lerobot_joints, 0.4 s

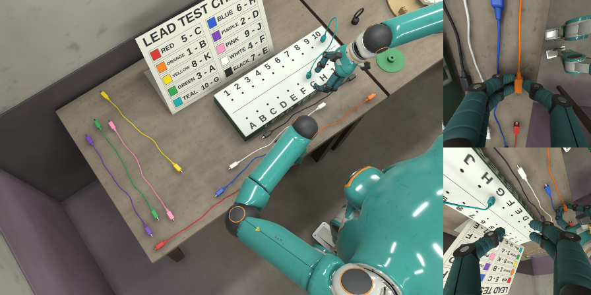R joints 81 95 -68 131 87 -54 -72, 434 -246 176, 34 28 -90, -65 76 0, 40, tips 0 -29 146, 12 28 147, -12 28 147. L joints 77 20 -69 99 61 -97 74, 381 -45 17, 6 3 -100, -96 27 -5, 11, tips 0 17 145, 12 -12 147, -12 -11 147. Torso joints 455. Base. Camera 266 413 1351, 21 -24 -95, -77 -63 0
{"right_j1.pos": 80.8, "right_j2.pos": 95.4, "right_j3.pos": -67.5, "right_j4.pos": 130.7, "right_j5.pos": 87.2, "right_j6.pos": -53.9, "right_j7.pos": -71.8, "right_grip.pos": 32, "right_thumb_x.pos": 0.0, "right_thumb_y.pos": -28.9, "right_thumb_z.pos": 145.5, "right_index_x.pos": 11.5, "right_index_y.pos": 28.4, "right_index_z.pos": 146.5, "right_middle_x.pos": -11.5, "right_middle_y.pos": 28.4, "right_middle_z.pos": 146.6, "left_j1.pos": 77.3, "left_j2.pos": 20.0, "left_j3.pos": -68.8, "left_j4.pos": 98.7, "left_j5.pos": 60.8, "left_j6.pos": -96.9, "left_j7.pos": 74.1, "left_grip.pos": 9, "left_thumb_x.pos": 0.0, "left_thumb_y.pos": 16.9, "left_thumb_z.pos": 144.8, "left_index_x.pos": 11.5, "left_index_y.pos": -11.7, "left_index_z.pos": 146.8, "left_middle_x.pos": -11.5, "left_middle_y.pos": -11.3, "left_middle_z.pos": 146.7, "t1.pos": 455.3, "forward.pos": 0.0, "left.pos": 0.0, "turn_left.pos": 0.0}

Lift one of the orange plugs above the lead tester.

{"right_j1.pos": 80.9, "right_j2.pos": 94.4, "right_j3.pos": -67.5, "right_j4.pos": 130.8, "right_j5.pos": 86.1, "right_j6.pos": -54.2, "right_j7.pos": -70.5, "right_grip.pos": 32, "right_thumb_x.pos": 0.0, "right_thumb_y.pos": -29.1, "right_thumb_z.pos": 145.6, "right_index_x.pos": 11.5, "right_index_y.pos": 27.8, "right_index_z.pos": 146.1, "right_middle_x.pos": -11.5, "right_middle_y.pos": 27.9, "right_middle_z.pos": 146.1, "left_j1.pos": 77.2, "left_j2.pos": 22.1, "left_j3.pos": -65.1, "left_j4.pos": 102.9, "left_j5.pos": 62.8, "left_j6.pos": -96.9, "left_j7.pos": 75.1, "left_grip.pos": 0, "left_thumb_x.pos": 0.0, "left_thumb_y.pos": -0.1, "left_thumb_z.pos": 137.8, "left_index_x.pos": 11.5, "left_index_y.pos": -0.7, "left_index_z.pos": 141.8, "left_middle_x.pos": -11.5, "left_middle_y.pos": 2.7, "left_middle_z.pos": 140.7, "t1.pos": 455.2, "forward.pos": 0.0, "left.pos": 0.0, "turn_left.pos": 0.0}
